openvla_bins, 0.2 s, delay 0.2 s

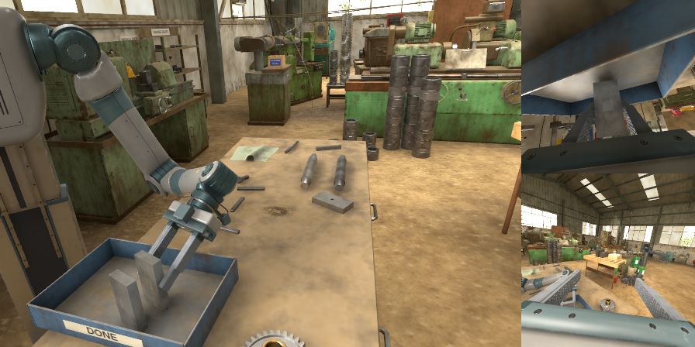R -405 6 256, 90 -15 42, 44 35 -82, 128. L -220 217 697, -47 79 -40, 81 20 -55, 60. Camera 542, -5 -92 -40

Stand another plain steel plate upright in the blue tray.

128 128 128 128 128 128 255 128 128 128 128 128 128 99
